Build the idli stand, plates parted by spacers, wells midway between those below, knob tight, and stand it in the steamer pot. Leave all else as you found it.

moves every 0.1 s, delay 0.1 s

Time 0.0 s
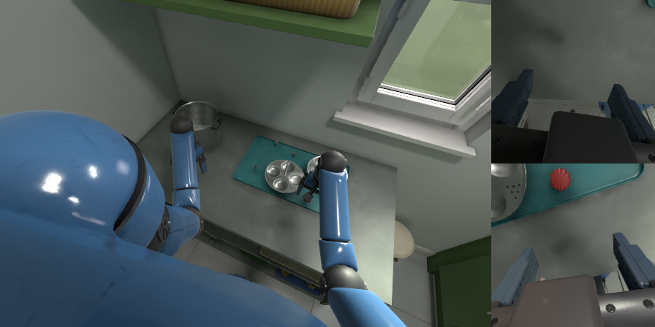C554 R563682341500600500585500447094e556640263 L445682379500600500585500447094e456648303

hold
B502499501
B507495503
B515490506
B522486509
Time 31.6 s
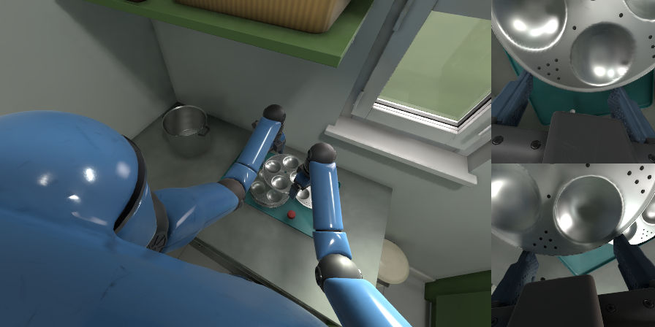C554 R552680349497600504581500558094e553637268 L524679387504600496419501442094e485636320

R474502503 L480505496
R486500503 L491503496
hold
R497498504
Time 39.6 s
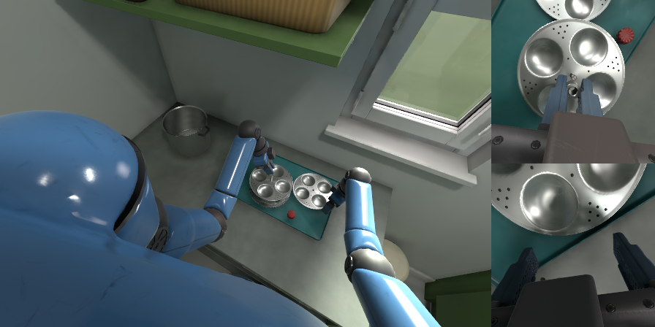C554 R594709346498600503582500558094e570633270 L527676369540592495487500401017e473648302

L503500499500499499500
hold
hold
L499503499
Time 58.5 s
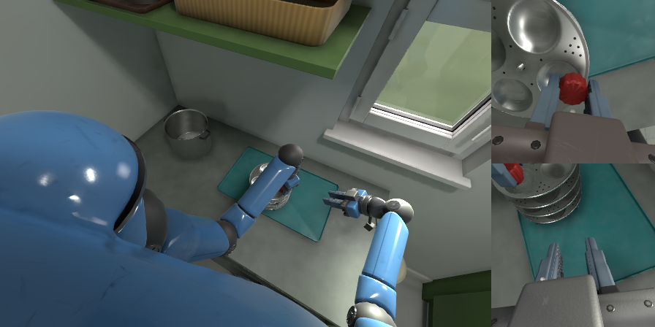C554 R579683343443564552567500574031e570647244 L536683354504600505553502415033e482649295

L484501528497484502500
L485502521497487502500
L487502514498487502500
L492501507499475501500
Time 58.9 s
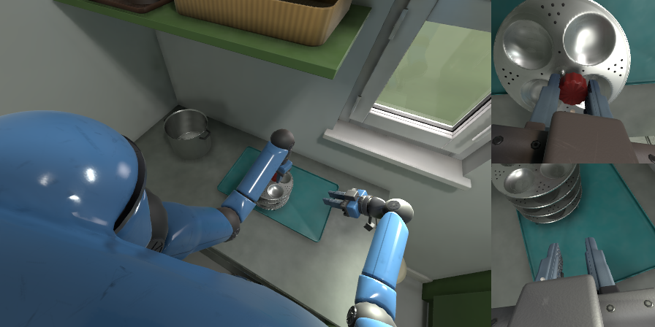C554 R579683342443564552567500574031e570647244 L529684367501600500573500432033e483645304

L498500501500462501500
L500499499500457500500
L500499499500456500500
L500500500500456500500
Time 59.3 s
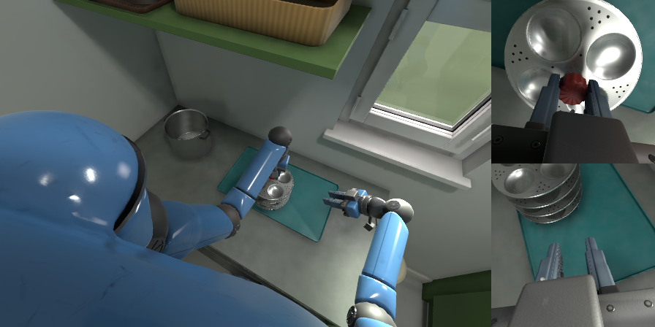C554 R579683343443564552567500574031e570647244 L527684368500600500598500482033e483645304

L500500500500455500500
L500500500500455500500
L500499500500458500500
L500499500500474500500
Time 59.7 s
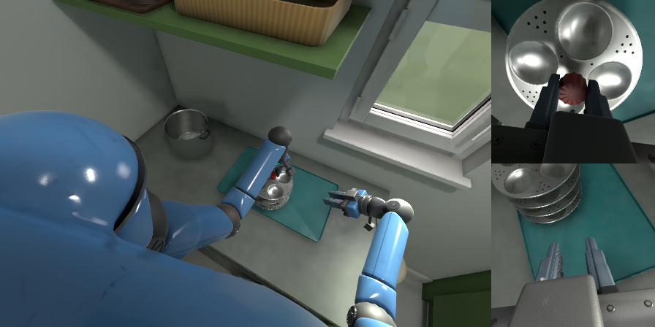C554 R579683342443564552567500574031e570647244 L527684368500600500591501541033e483645304

hold
hold
hold
L500503499
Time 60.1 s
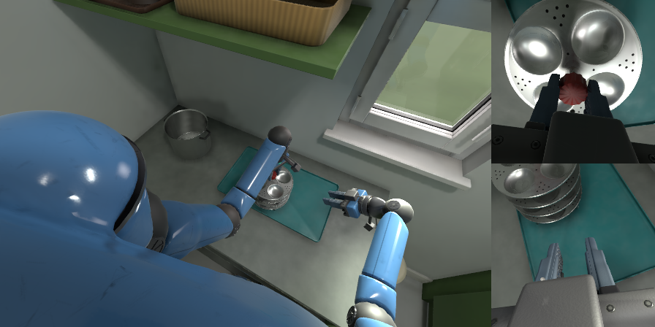C554 R579683343443564552567500574031e570647244 L527684368500600499580501561033e483645305

L500505499
L500506499
L500507500
L500508500
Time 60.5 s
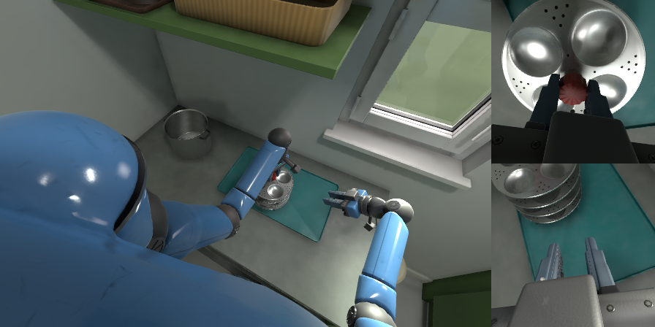C554 R579683343443564552567500574031e570647244 L527687368500600500580501560033e483645304

L499507500
hold
hold
hold
L500502499500523500500
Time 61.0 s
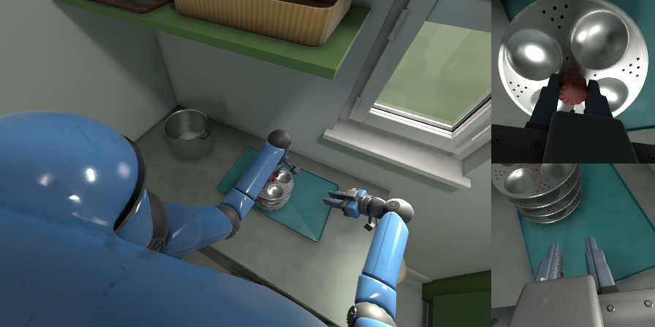C554 R579683343443564552567500574031e570647244 L527688368500600500580500560033e483645304

L500502499500546500500
L500502499500554500500
L500502499500555500500
L500502499500555500500
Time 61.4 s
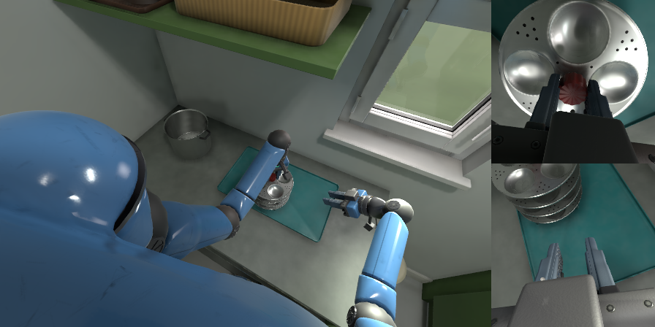C554 R579683343443564552567500574031e570647244 L527688368500600500599500510033e483645304

L500502499500555500500
L500502499500555500500
L500502499500555500500
L500502499500555500500
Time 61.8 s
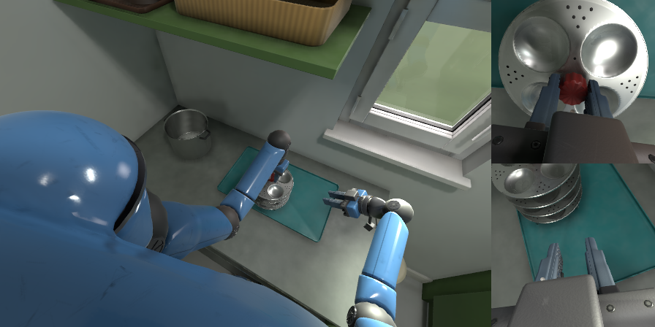C554 R579683343443564552567500574031e570647244 L527688368500600500575500433033e483645304

L500502499500556500500
L500501499500555500500
L500501499500555500500
L500501499500555500500
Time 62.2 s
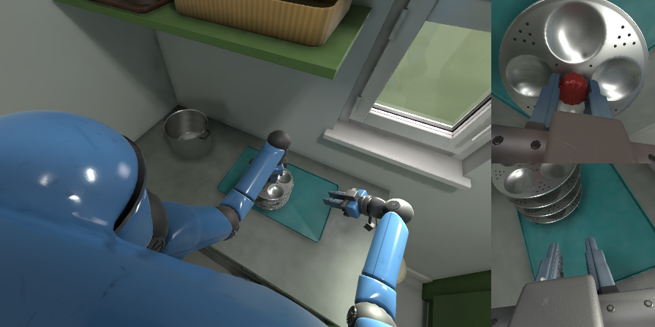C554 R579683343443564552567500574031e570647244 L527688368500600501501501400033e483646303

L500501499500556500500
L500501499500555500500
L500501499500555500500
L500501499500555500500
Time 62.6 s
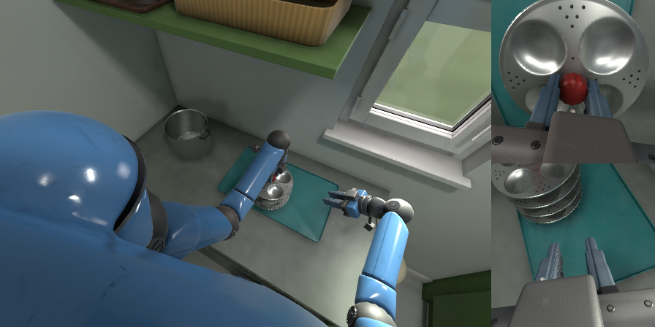C554 R579683343443564552567500574031e570647244 L527688368500600500420501441033e483646303

L500501499500555500500
L500501499500555500500
L500501499500552500511
L500501499500532500500
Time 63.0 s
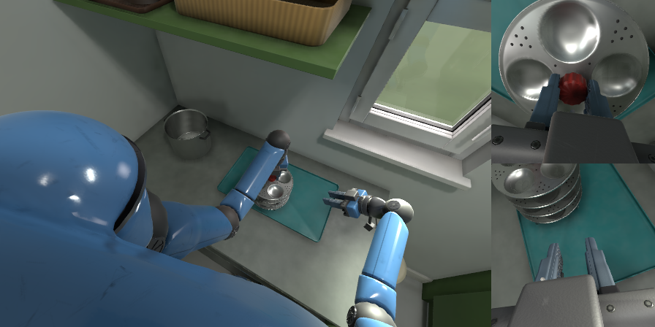C554 R579683343443564552567500574031e570647244 L527688368500600500400500510033e483645304

L500501499500511500500
hold
hold
L500499500
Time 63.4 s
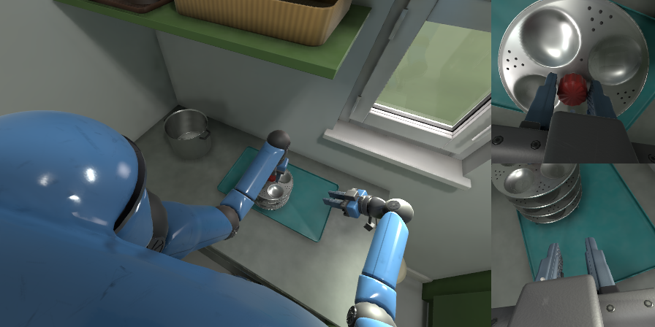C554 R579683343443564552567500574031e570647244 L527689368500600500407500537044e483645304

hold
hold
hold
L500500500500477500500
L500500500500454500500
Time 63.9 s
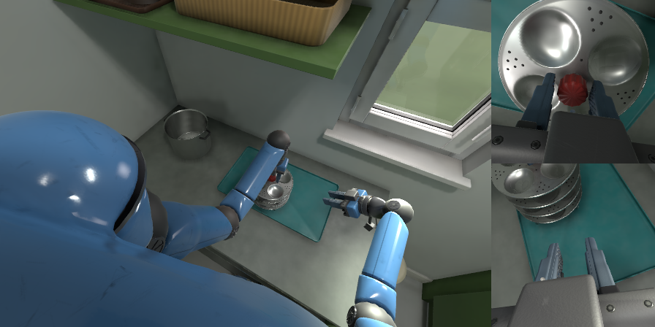C554 R579683343443564552567500574031e570647244 L527688368500600500403500523044e483645303

L500500500500447500500
L500499500500446500500
L500499500500446500500
L500500500500446500500
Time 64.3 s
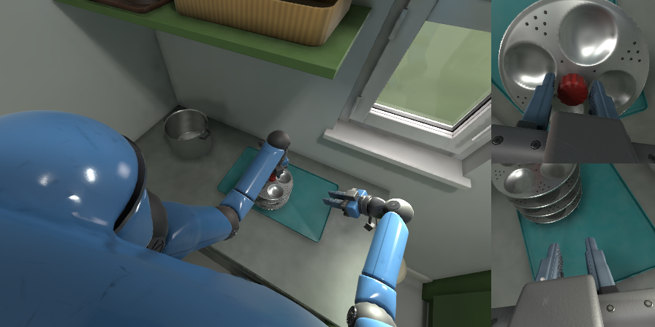C554 R579683343443564552567500574031e570647244 L527688368500600500417500445044e483646303

L500500500500446500500
L499500499500446500500
L500500499500445500500
L500500500500445500500
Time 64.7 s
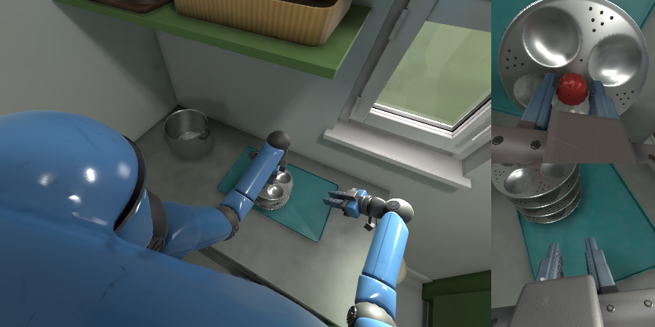C554 R579683343443564552567500574031e570647244 L527689368500600500475501403044e482646303

L500499500500446500500
L500499500499446500500
L500500500499446500500
L500500500500446500500
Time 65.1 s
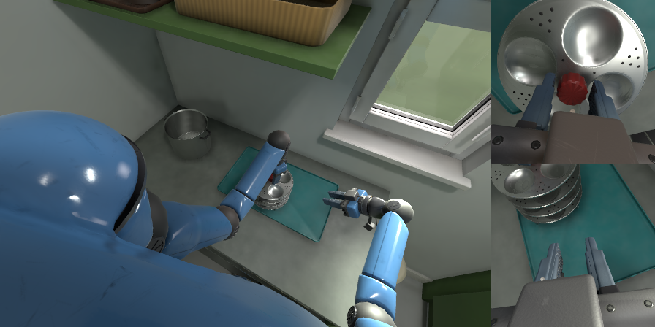C554 R579683343443564552567500574031e570647244 L527688368500600500563500423044e483645304

L500499500500446500500
L500499500500446500500
L499500500500446500500
L499500499500446500500
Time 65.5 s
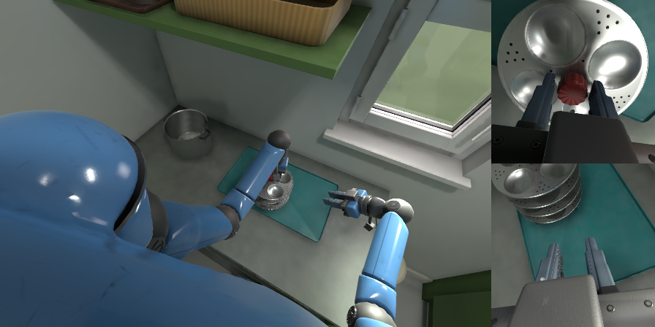C554 R579683343443564552567500574031e570647244 L527688368500600500599500485044e483645304

L500500499500446500500
L500500500500446500500
L500500500500445500500
L500499500500445500500
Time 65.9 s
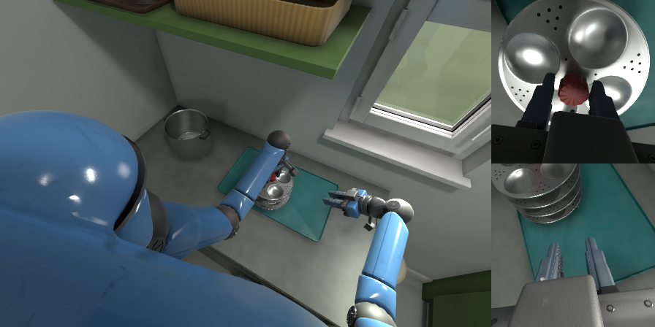C554 R579683343443564552567500574031e570647244 L527689368500600500571500571044e483645304

L500499500500446500500
L500500500500446500500
L500500500500446500500
L500500500500446500500
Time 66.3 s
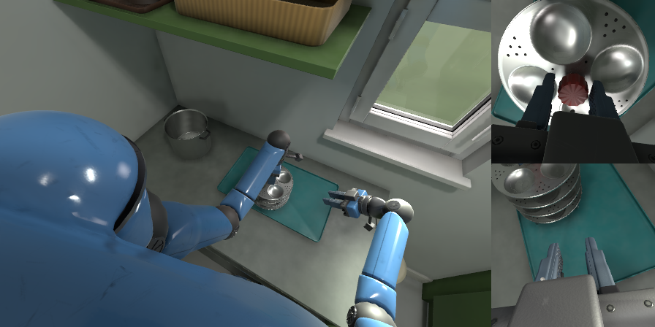C554 R579683343443564552567500574031e570647244 L527689368500600499506501600044e483645304

L500499500500446500500
L500499500500449500500
L500500500500469500500
L500500499500490500500
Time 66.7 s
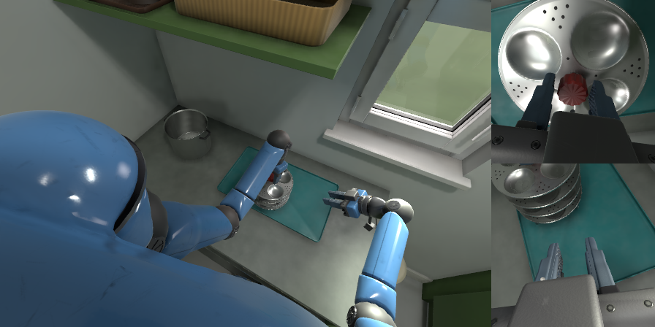C554 R579683343443564552567500574031e570647244 L527688368500600500435501576044e483645304

hold
L500500500501500500460
L500500500501500500460
L500499500500500500460
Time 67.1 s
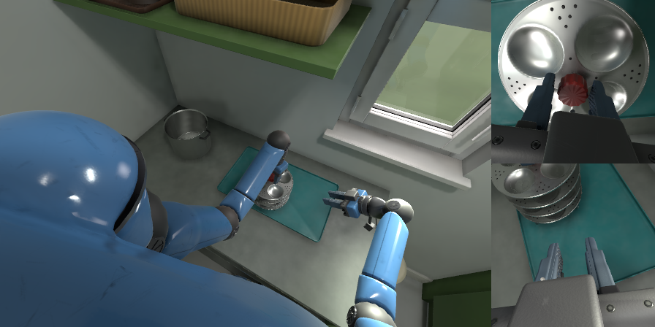C554 R579683343443564552567500574031e570647244 L527689368500600500432500573044e483646303

hold
L500500500500500500490
L500500500500500500490
L500500500500500500490
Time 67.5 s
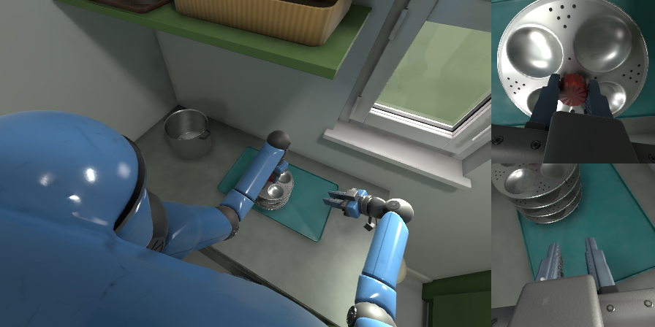C554 R579683343443564552567500574031e570647244 L527688368500600500432500573033e483646303

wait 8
L500500500500523500500
L500501500500547500500
L500501500500554500500
L500501499500554500500
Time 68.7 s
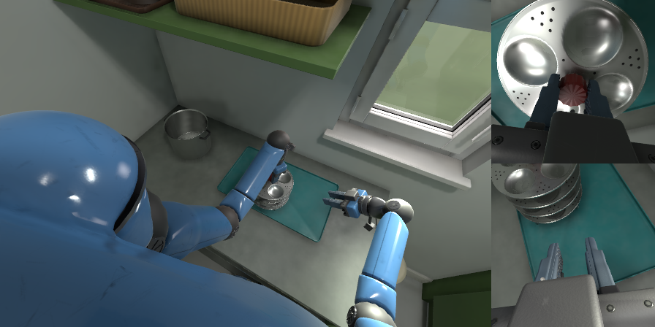C554 R579683343443564552567500574031e570647244 L527689368500600500462500592033e483646304

L500501499500554500500
L500501499500554500500
L500501499500555500500
L500501499500554500500
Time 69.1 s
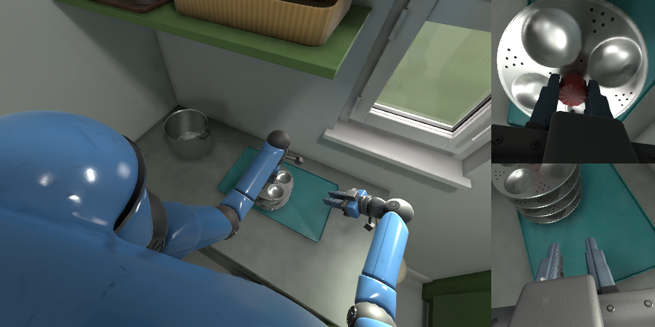C554 R579683342443564552567500574031e570647244 L527689368500600500552500586033e483645304

L500501499500554500500
L500501499500555500500
L500501499500554500500
L500501499500554500500
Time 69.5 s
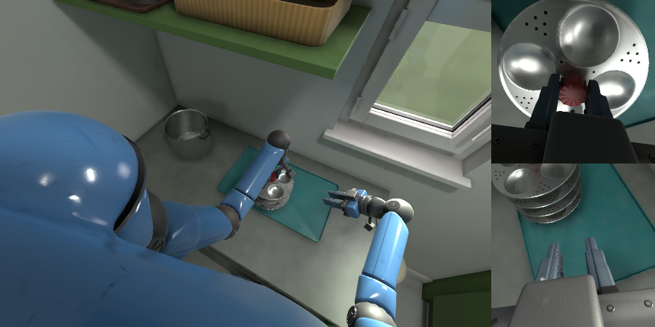C554 R579683342443564552567500574031e570647244 L527689368500600500596500529033e483645304

L500501499500554500500
L500501499500555500500
L499501499500555500500
L499501499500554500500
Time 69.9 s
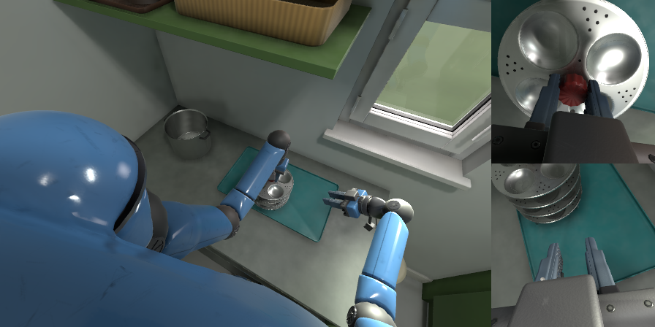C554 R579683343443564552567500574031e570647244 L527689368500600500580500440033e483645304

L499501499500554500500
L499501499500554500500
L499501499500554500500
L499501499500555500500
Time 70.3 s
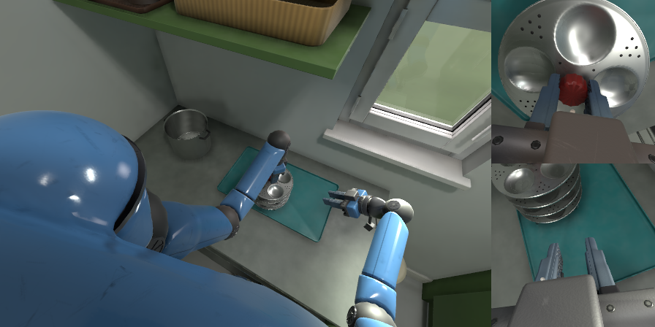C554 R579683343443564552567500574031e570647244 L527689368500600500510500400033e483645304

L499501499500555500500
L499501499500554500500
L499501500500554500500
L499501500500554500500
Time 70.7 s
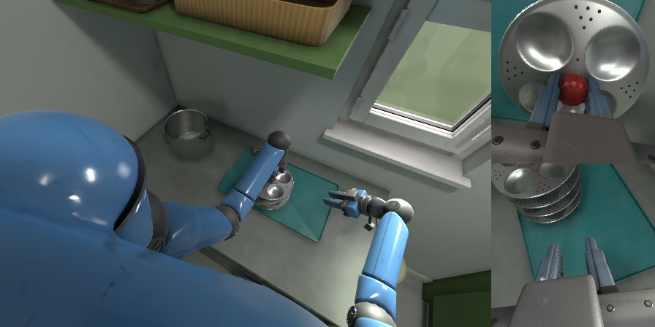C554 R579683343443564552567500574031e570647244 L527689368500600500433500426033e483646303

L499501500500554500500
L499501500500554500500
L499501500500554500500
L500501500500551500511
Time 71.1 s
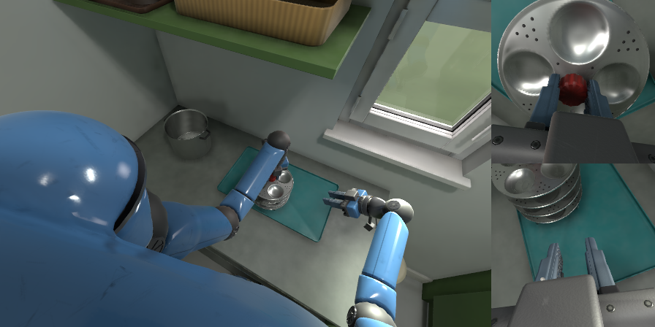C554 R579683343443564552567500574031e570647244 L527689368500600500401500490033e482646303

L500501500500532500500
hold
hold
hold
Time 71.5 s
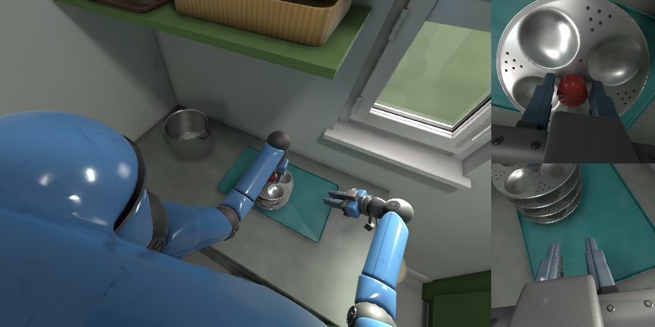C554 R579683343443564552567500574031e570647244 L527689368500600500408500538044e483646303

hold
L500499500500477500500
L499499500500454500500
L499499500500446500500
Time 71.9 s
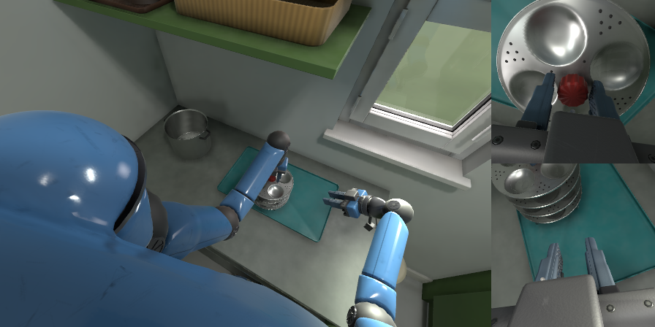C554 R579683343443564552567500574031e570647244 L527689368500600500400500504044e483646303

L500500500500445500500
L500500500500446500500
L500500499500446500500
L500500499500446500500
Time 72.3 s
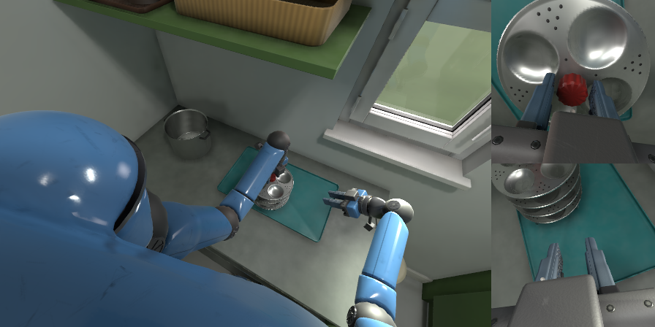C554 R579683343443564552567500574031e570647244 L527689368500600500423500436044e482646303

L500499500500446500500
L500499500500445500500
L500500500500446500500
L500500500500446500500
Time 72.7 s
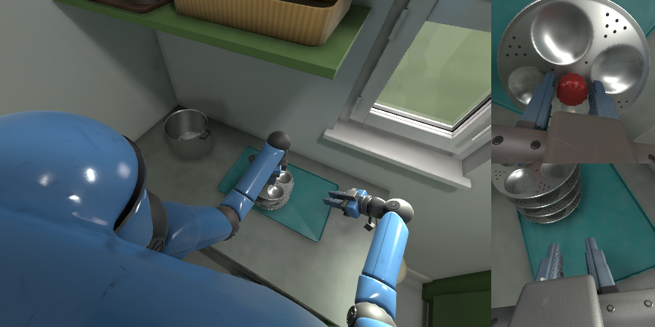C554 R579683343443564552567500574031e570647244 L527689368500600500496500400044e483646303

L500500500500446500500
L500500500500446500500
L500499500500445500500
L500499500500445500500
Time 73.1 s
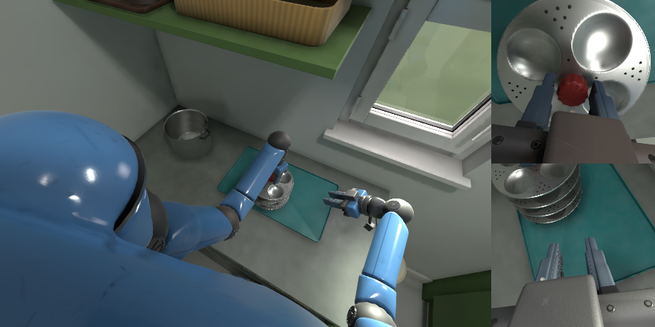C554 R579683343443564552567500574031e570647244 L527689368500600500571500430044e483646303

L500500500500446500500
L500500499500446500500
L500500499500446500500
L500500500500446500500
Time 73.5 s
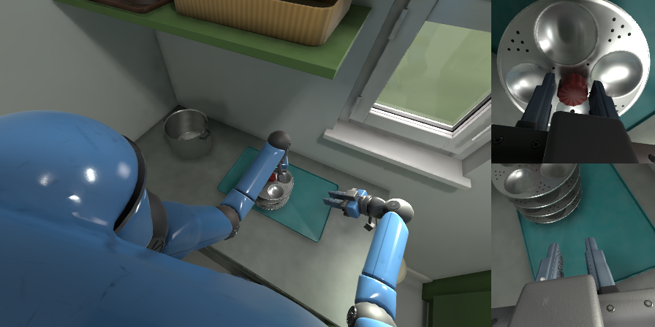C554 R579683343443564552567500574031e570647244 L527689368499600500600501506044e483645304

L499500500500446500500
L499499500500445500500
L500500500501445500500
L500500500501446500500
